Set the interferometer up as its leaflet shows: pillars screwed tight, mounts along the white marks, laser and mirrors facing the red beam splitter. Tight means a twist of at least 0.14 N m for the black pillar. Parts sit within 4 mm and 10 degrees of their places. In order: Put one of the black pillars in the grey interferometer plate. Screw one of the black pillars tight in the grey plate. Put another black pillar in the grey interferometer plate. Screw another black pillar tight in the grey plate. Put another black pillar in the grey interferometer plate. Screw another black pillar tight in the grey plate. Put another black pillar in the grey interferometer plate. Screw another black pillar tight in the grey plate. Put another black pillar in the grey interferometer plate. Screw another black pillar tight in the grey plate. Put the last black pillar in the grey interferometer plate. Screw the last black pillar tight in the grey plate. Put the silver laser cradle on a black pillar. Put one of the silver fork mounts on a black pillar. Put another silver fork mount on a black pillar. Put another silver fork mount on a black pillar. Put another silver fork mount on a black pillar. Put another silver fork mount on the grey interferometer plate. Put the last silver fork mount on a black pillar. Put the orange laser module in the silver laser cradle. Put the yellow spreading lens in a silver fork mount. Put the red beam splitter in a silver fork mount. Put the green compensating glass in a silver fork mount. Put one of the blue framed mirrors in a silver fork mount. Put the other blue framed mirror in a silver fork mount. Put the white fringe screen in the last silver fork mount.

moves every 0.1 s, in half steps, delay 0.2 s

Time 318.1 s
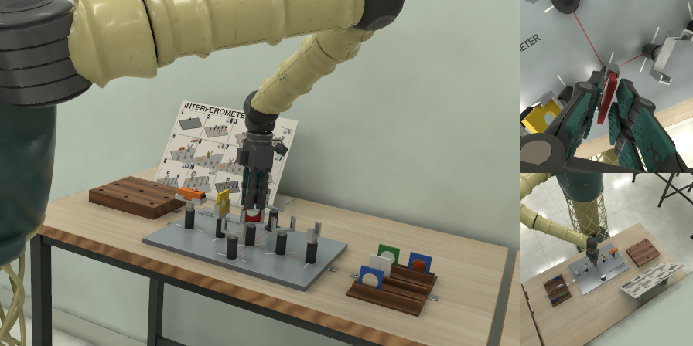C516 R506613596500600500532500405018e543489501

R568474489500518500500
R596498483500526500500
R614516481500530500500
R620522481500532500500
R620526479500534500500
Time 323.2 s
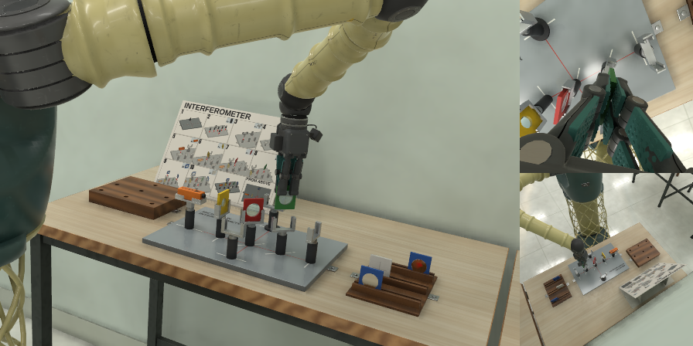C516 R525603586500600500530501405005e548487483

R499522498500498500500
R499522498
R500518500
R500516500
R500516500
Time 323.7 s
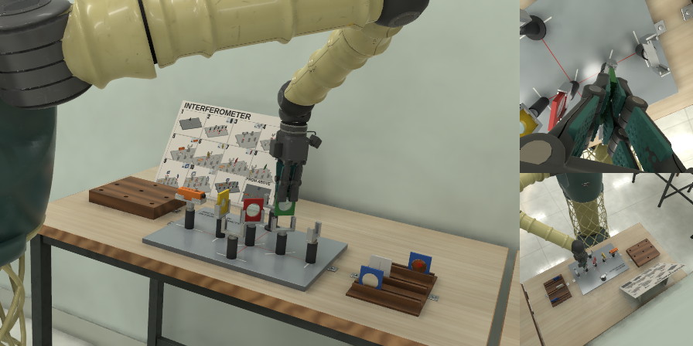C516 R525607586500600500531501405005e548489484

R500522500
R498528501
R498528501
R500524500
hold
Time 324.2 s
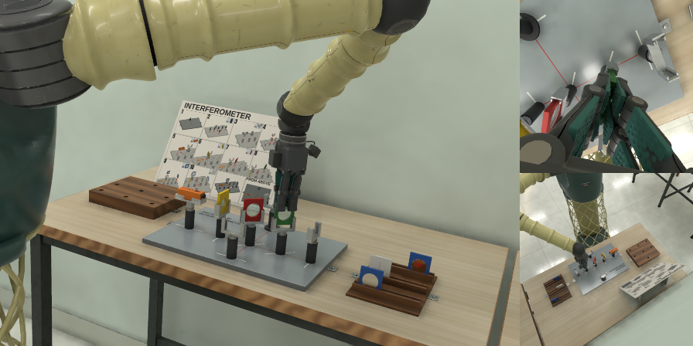C516 R525614586500600500531500405005e549493487

hold
R498502501
hold
R498502501500500500514
R498502501500500500512
hold
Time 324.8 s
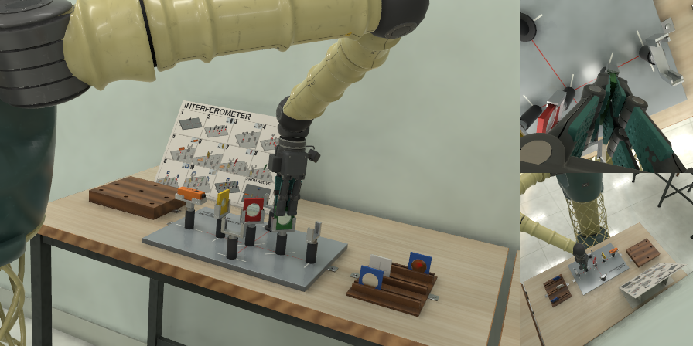C516 R525616586500600500531500405005e549493487

hold
R498496501
R498482501
R501466497
R509456490500504500500
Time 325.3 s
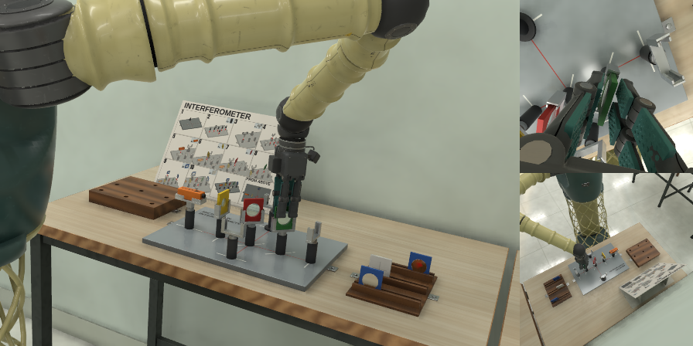C516 R525616586500600500531500405018e549493487

R521454482500510500512
R544474463500520500500
R566500447500530500500
R581518435500538500500
R585528429498540501500
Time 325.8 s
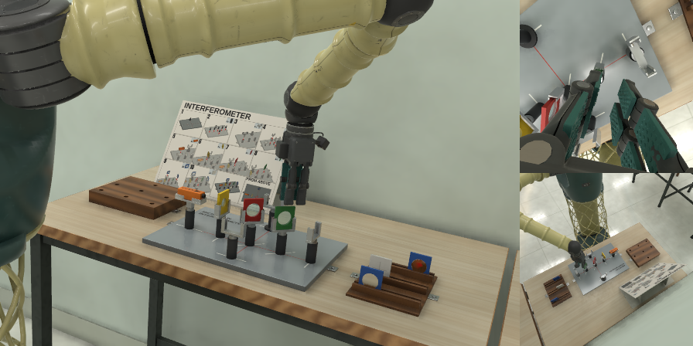C516 R533607580500600501520501402030e551489475

R585530429498540501500
R587532429499542498500
R584532432499540498500
R580534433500538500500
R574538440500536500500
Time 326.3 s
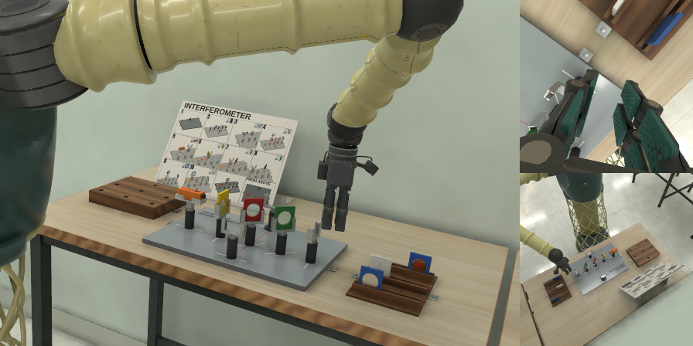C516 R556615560500600500481500402030e554494456

R562544448499530498500
R541550466499520498500
R521554482499510498500
R506550494
R500536500
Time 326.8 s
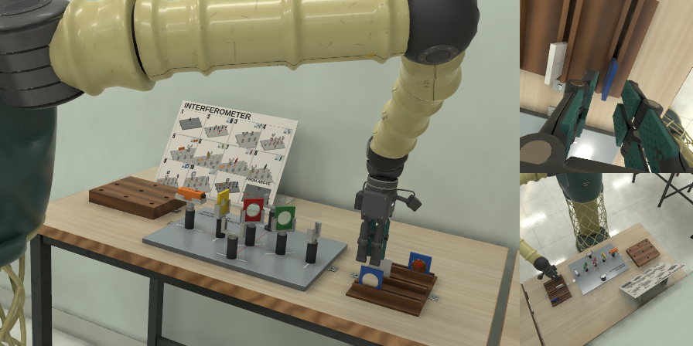C516 R573627546499600500456500410030e555501450

R498518501
R497504503
hold
hold
hold
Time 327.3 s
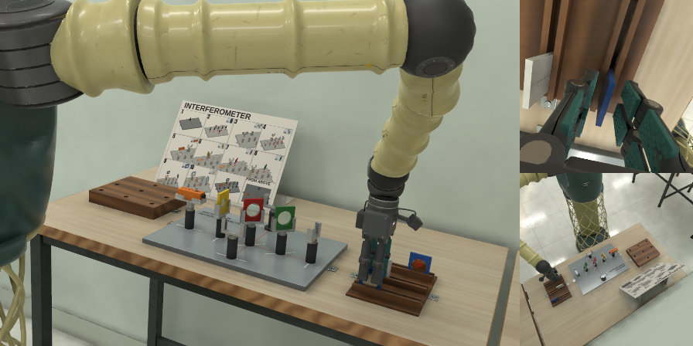C516 R573634546500600500455500411030e555503452

hold
R500498500500502500485
R498498501500502500470
R499498503
hold
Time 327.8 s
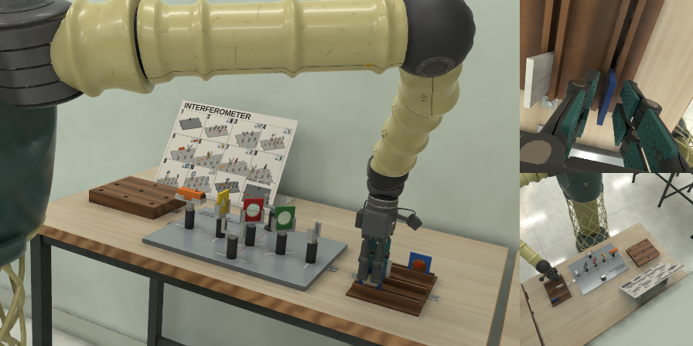C516 R573634546500600500454500411009e555503452

hold
R498496501
R498480501
R498462501500502500500
R490448508500514500500
R478442521500530500500
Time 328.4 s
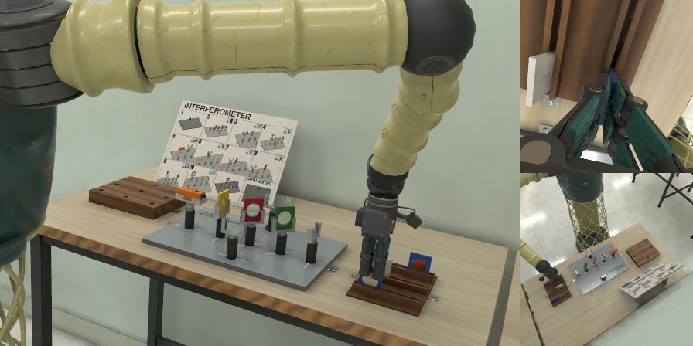C516 R573632546500600500454500411005e555503451

R462442537500552500500
R448448550498572501500
R444456556498582501500e483436565
R444460556500586500500e478432576
R442460557500586500500
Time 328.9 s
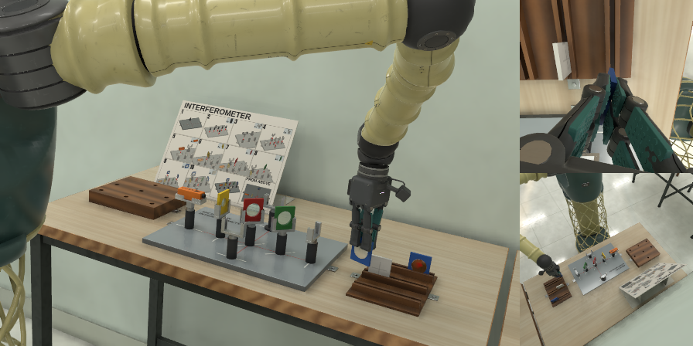C516 R566618554500600500424500435005e554494454

R440460557500588500500
R442464557500584500500
R449468554500576500500
R458474543500562500500
R470480528500544500500
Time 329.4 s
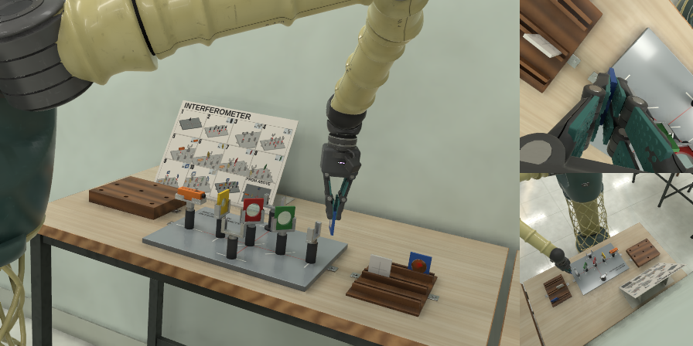C516 R549606571500600500402500518005e546476476

R484488514502526499500
R494494506
R499500503501502502500
hold
hold
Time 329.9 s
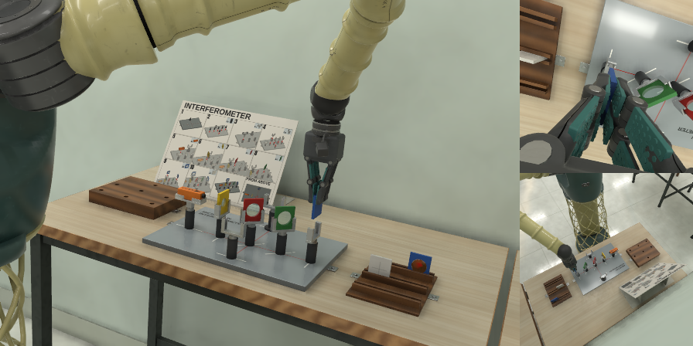C516 R543603577501600500411500546005e544472481

R498510501500498500500
R498522501
R498526501500498500500
R498520501
R498516501
